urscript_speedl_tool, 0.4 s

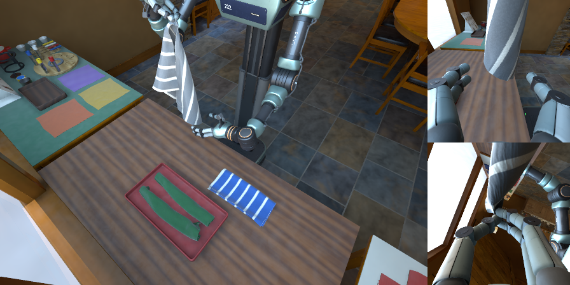R -136 294 749, 60 35 -72, 57 44 69, 0, tips 0 -4 143, 12 3 145, -12 5 146. L -46 685 654, -74 27 62, 64 0 77, 99, tips 0 59 145, 12 -57 147, -12 -58 147. Base. Camera 1724, 0 78 62, 100 0 0

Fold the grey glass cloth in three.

speedl(in_tool([0.000, 0.000, 0.000, 0.00, 0.00, 0.00]), a=5) # right
rq_move(255) # right
set_thumb([0.000, 0.000, 0.000]) # right
set_index([0.000, 0.000, 0.000]) # right
set_middle([0.000, 0.000, 0.000]) # right
speedl(in_tool([0.004, -0.002, 0.074, 0.00, 0.00, 0.00]), a=5) # left
rq_move(53) # left
set_thumb([0.000, 0.000, 0.000]) # left
set_index([0.000, 0.000, 0.000]) # left
set_middle([0.000, 0.000, 0.000]) # left
set_base([0.000, 0.000, 0.000])
